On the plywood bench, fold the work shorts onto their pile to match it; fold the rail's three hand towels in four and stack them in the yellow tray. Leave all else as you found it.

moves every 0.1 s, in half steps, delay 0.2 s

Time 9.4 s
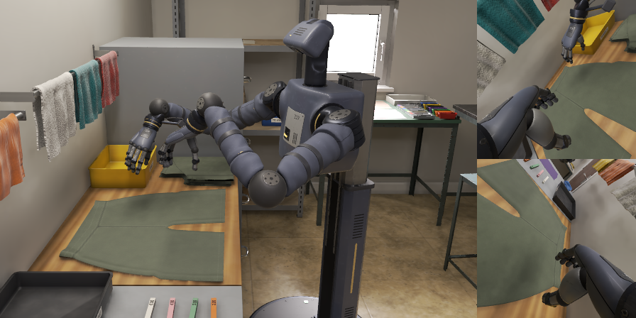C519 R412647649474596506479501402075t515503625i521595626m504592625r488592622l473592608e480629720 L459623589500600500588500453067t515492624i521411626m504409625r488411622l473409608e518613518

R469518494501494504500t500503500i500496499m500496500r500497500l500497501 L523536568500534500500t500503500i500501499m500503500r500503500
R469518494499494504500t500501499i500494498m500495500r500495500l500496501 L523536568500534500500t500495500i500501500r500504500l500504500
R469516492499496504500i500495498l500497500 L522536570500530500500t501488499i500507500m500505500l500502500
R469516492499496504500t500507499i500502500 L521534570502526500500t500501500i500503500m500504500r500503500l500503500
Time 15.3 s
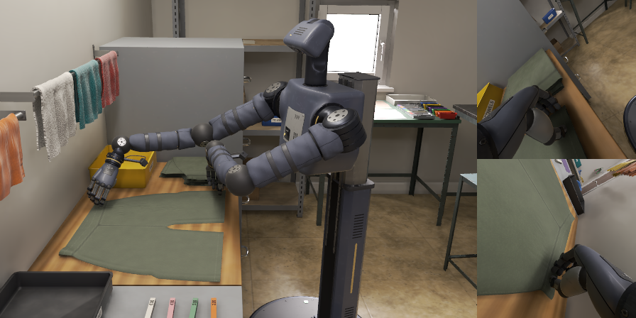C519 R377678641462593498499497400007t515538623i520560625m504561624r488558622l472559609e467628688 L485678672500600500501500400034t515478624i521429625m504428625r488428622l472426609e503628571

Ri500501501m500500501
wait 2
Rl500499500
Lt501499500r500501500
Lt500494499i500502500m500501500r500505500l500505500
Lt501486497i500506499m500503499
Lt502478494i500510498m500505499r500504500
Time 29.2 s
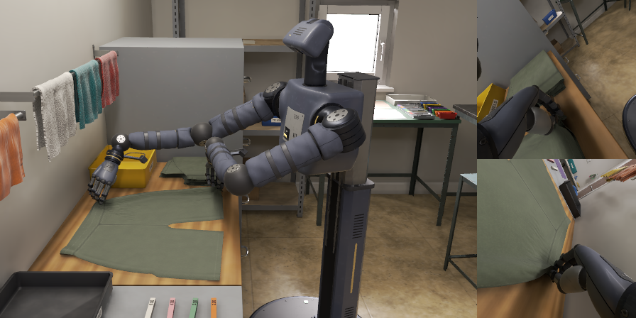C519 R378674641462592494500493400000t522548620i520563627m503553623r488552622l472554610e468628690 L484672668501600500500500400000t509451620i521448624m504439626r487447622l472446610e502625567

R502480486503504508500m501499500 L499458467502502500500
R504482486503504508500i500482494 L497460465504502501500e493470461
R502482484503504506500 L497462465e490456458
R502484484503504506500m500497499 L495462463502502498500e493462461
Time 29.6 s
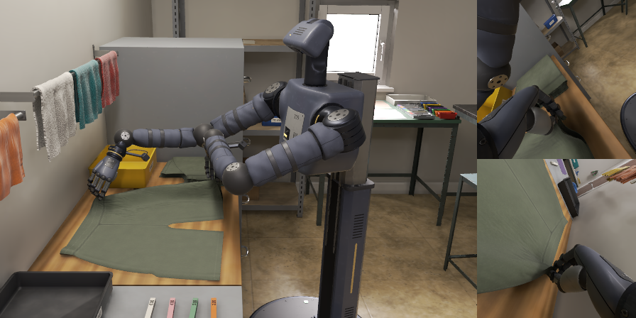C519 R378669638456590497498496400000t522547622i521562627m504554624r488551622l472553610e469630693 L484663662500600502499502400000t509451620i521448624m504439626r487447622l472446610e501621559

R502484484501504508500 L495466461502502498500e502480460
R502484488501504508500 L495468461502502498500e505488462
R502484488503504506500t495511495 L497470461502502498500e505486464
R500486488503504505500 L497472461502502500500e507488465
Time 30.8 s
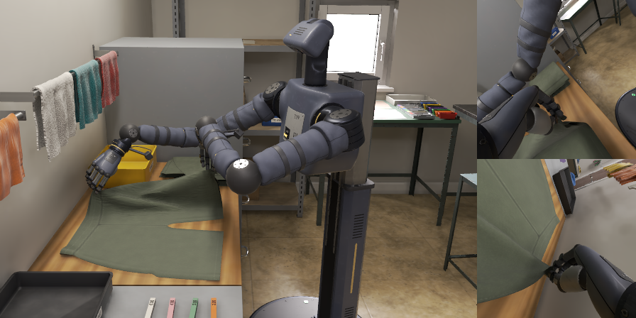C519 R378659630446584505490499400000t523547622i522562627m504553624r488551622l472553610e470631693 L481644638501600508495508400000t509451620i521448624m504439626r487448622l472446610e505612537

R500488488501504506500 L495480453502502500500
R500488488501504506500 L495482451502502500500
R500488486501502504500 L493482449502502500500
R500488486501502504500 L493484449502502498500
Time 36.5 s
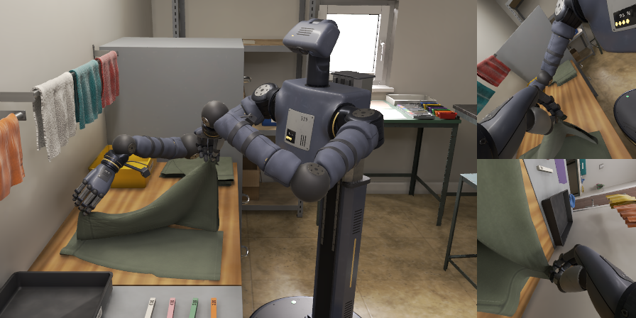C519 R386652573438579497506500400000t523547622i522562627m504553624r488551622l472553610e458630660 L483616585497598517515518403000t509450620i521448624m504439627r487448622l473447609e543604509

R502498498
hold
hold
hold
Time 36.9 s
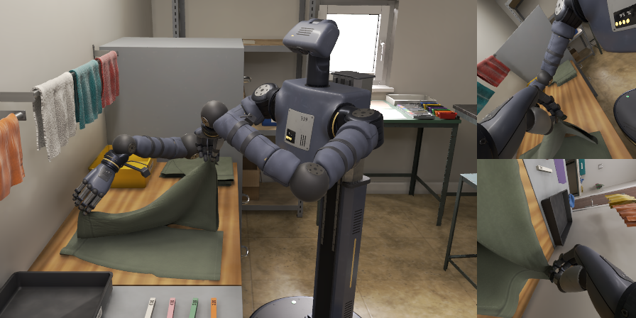C519 R386652572438579497506500400000t523547622i522562627m504553624r488551622l472553610e458631660 L483616585497598517515518403000t509450620i521448624m504439627r487448622l473447609e543604509

hold
hold
hold
hold
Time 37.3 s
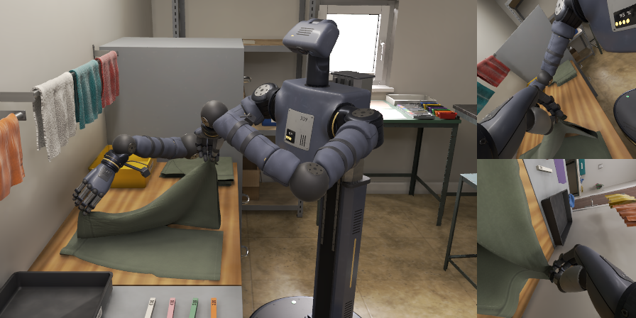C519 R386652573438579497506500400000t523547622i522562627m504553624r488551622l472553610e458631660 L483616585497598517515518403000t509450620i521448624m504439627r487448622l473447609e543604509

hold
hold
hold
hold
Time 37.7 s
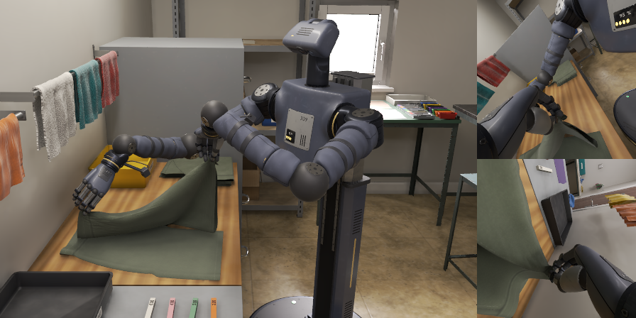C519 R386652573438579497506500400000t523547622i522562627m504553624r488551622l472553610e458631660 L483616585497598517515518403000t509450620i521448624m504439627r487448622l473447609e543604509

hold
hold
hold
hold
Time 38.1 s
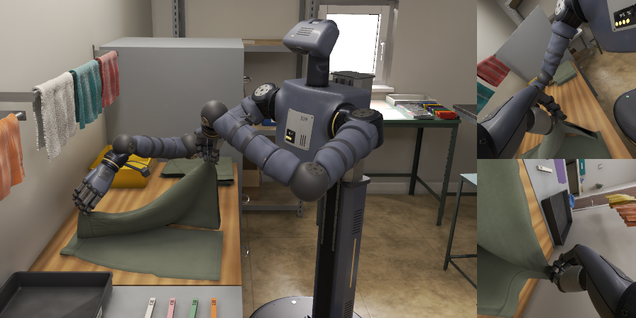C519 R386652573438579497506500400000t523547622i522562627m504553624r488551622l472553610e458630660 L483616585497598517515518403000t509450620i521448624m504439627r487448622l473447609e543604509

hold
L500502500
R498502500 L501510496
R494504499 L503520490502500500500
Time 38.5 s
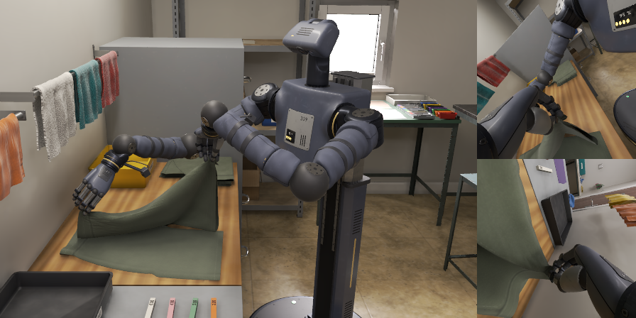C519 R386652573438579497506500400000t523547622i522562627m504553624r488551622l472553610e458630660 L483617585497598517515518403000t509450620i521448624m504439627r487448622l473447609e543604509

R492506499500502500500 L505530480
R490506497 L504538474504500501500
R490508497500502500500 L504540470504500501500
R490508497 L502536468504500501500
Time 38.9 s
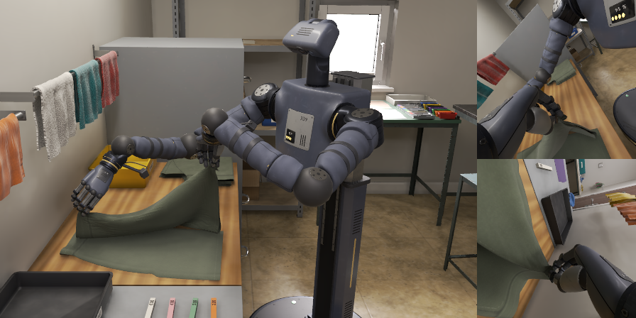C519 R385653572438579497505500400000t523547622i522562627m504553624r488551622l472553610e458630659 L484623582497598519514519403000t509450620i521448624m504439627r487448622l473447609e546608508

R492508497502502502500 L501530466504500501500
R495508495502504502500 L501528462504500501500
R495508491502504502500 L502526458506500501500
R495508489502504502500 L500522454
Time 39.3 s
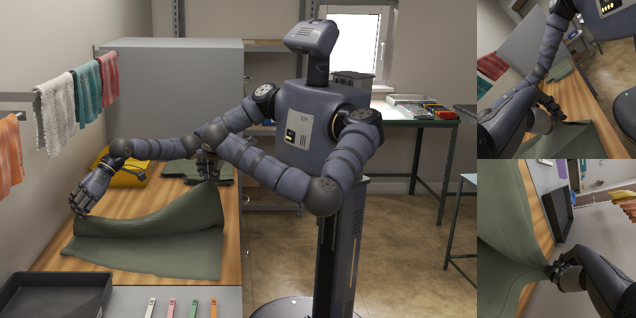C519 R383655572438578499503501400000t523547622i522562627m504553624r488551622l472553610e458630657 L484630574497597522514522404000t509450620i521448624m504439627r487448622l473447609e552613506

R495510489502504502500 L500522454504500501500
R495510489502504502500 L500522454504500501500
R497510490504504503500 L500524454506500501500
R497510490504504503500 L500524454506500501500e521506493
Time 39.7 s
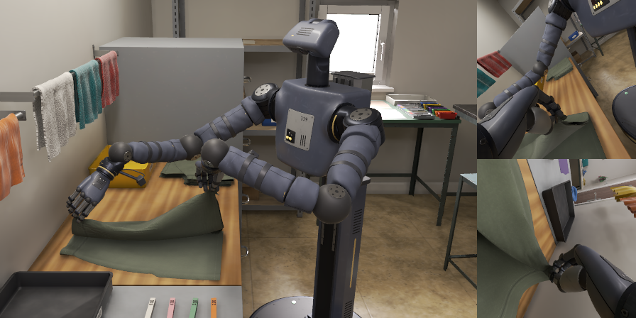C519 R382657569437577502500502400000t523547622i522562627m504553624r488551622l472553610e458630654 L484635565496597526514526405000t509450620i521448624m504438627r487448622l473447609e557616504

R497512492502504502500 L502526458506500501500
R497512492502504502500 L502528460504500501500
R497512490 L501532462504500501500
R495512489502502502500 L501532462506500501500
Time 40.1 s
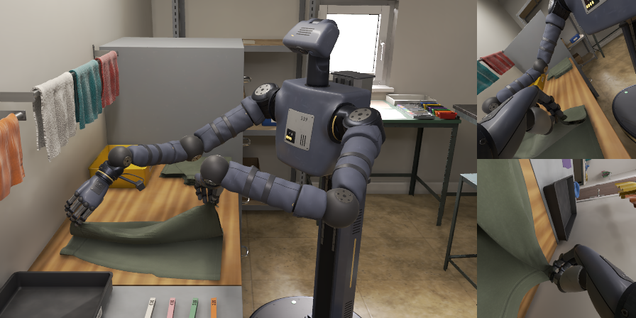C519 R381660567436576505497504400000t523547622i522562627m504553624r488551622l472553610e459630651 L484640555495595530514530406000t509450619i521448624m504438627r487448622l473447609e561618503

R495512491502502502500 L501534462506500501500
R497512490502504502500 L501534462506500501500
R497512490502504502500 L501534464506500501500
R497514490504502503500 L501536464506500501500
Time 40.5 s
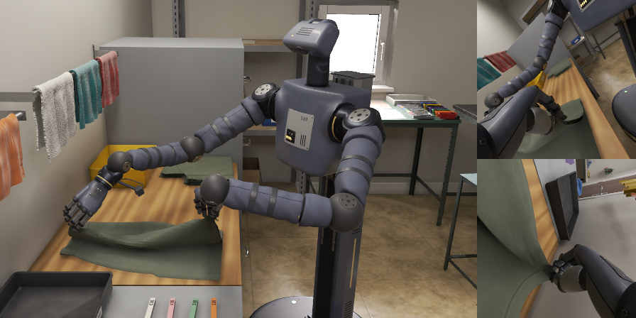C519 R380662565435575507495506400000t523547622i522562627m504553624r488551622l472553610e460629647 L484648547495594534514535407000t508450619i521448624m504438627r487448622l473447609e564622504

R497514490504502503500 L501538466506500501500
R497516490502502502500 L501538468506500501500
R497518492502504502500 L500540470506500501500
R497518492 L500540472506500501500
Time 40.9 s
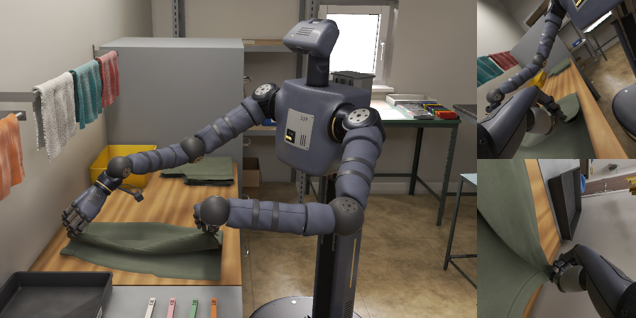C519 R379666563434574510493508401000t523547622i522562627m504553624r488551622l472553610e461629644 L485656540494592539514539409000t508450619i521448624m504438627r487448622l473447609e564625505

R497518490502504502500 L500540474506500501500
R497518492 L502542474506500501500e493506505
R497520490502502500500 L501544476504500501500
R497520490502504500500 L499542476504500501500
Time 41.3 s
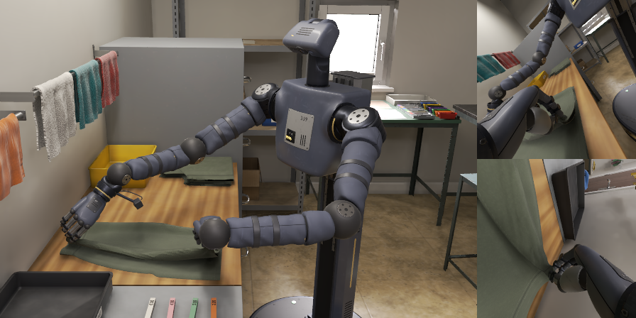C519 R379670561433573513490509401000t523547622i522562627m504553624r488551622l472553610e462629640 L485664534494590543513544411000t508450619i521448624m504438627r487448622l473447609e563627507

R499516492502504502500 L501536482504500501500
R499512494502502502500 L500526488
L501514496
L500504498500500500500
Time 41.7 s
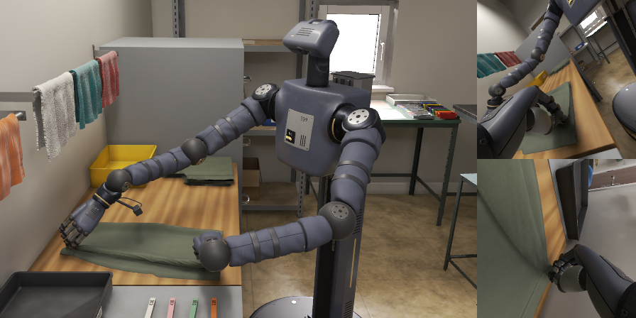C519 R378673559433572516488510401000t523547622i522562627m504553624r488551622l472553610e463628636 L485672530493589546513546412000t508450619i521448624m504438627r487448622l473447609e561629509

hold
L500498500
hold
hold
Rt494505498i498486496m501499500r500501500l500501500 Lt509483492i499512495m500514494r500499500l500498500
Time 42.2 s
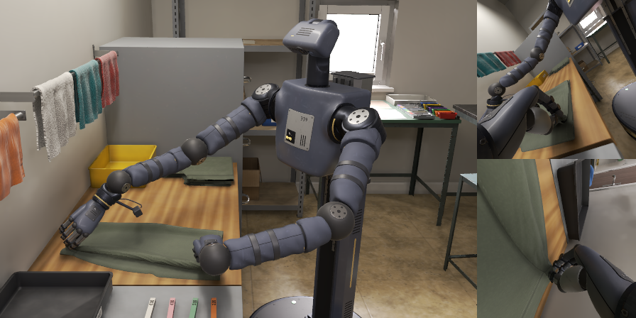C519 R378673559433572516488510401000t523547622i522562627m504553624r488551622l472553610e463627635 L485673530493589546513546412000t508450619i521448624m504438627r487448622l473447609e560629509

Rt493495501i499492497m500503501r499506500l500506500 L500500500t507502501i499500500m500507497r500495500l500495500
Rt493489502i499496498m500505501r500508500l500505500 Lt507514504i500494501m500503498r500493500l499492500
Rt493489502m500505501l500506500 L500502500t508516505i499493502l500494500
Rt495492502r500503500l500504500 Lt509515504i500493501m500502498
Rt497492501i500502499m500504500r500504500l500505500 Lt503509502i500494501m500498500r500497500l500496500
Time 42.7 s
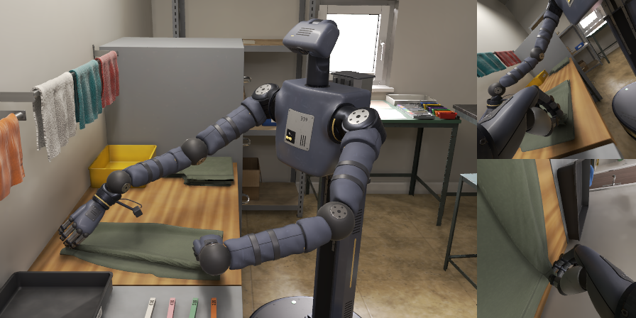C519 R378673559433572516488510401006t516537624i521559626m504558625r488558622l472558609e463627635 L485673530493589546513546412004t514461623i521443625m504441625r487442622l472440609e560629509

R500500500t500496500i500503500 Lt500503500i500497500m500497500r500497500
Rt501499499m500502500 Lt498500500
hold
Rt501498500i500503500m500503500r500503500l500503500 Lt499502500i500498500m500497500r500497500l500497500
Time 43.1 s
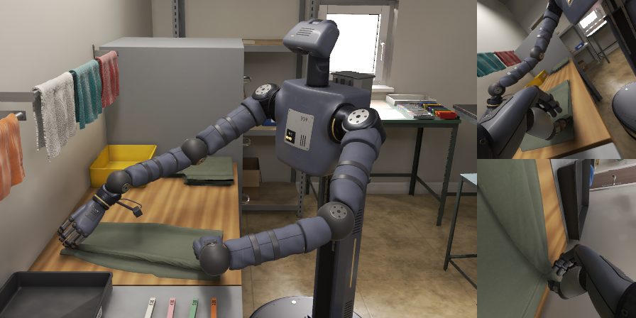C519 R378673559433572516488510401015t514531624i521561625m504562625r488562622l472563610e463627635 L485673530493589546513546412015t515468625i521438626m504439625r487438622l472436609e560629509

hold
Rm500502500 L500498500
hold
Rt500497500i500503500m500503500r500503500l501503500 Lt500503500i500497500m500497500r500497500l500497500
R500498498 L500498498
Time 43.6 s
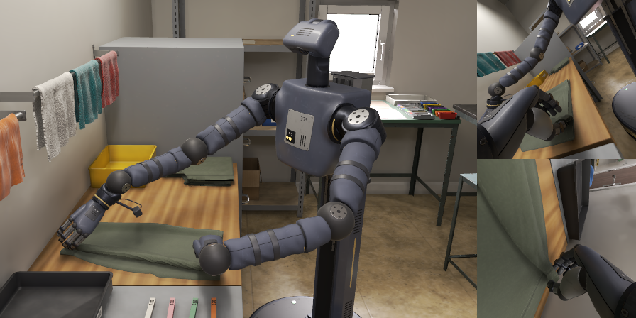C519 R378673559433572516488510401020t515529624i521564625m504564625r488565622l472566610e463627635 L485673530493589546513546412019t515470625i521437626m504436625r487436622l472434610e560629509

R503498496t500496500i500505500m500504500r500504500l500505500 Lt500504500i500496500m500496500r500496500l500496500
R503496496t500497500m500503500r500503500l500504500 L499496496t500504500i500496500m500496500r500497500l500496500
R503496496t500496500i500504500m500504500r500504500l500505500 L499494494i500496500m500496500r500497500
R501494496t500496500i500503500m500504500r500504500l500504500 L501492494t500504500i500496500m500496500r500496500l500496500
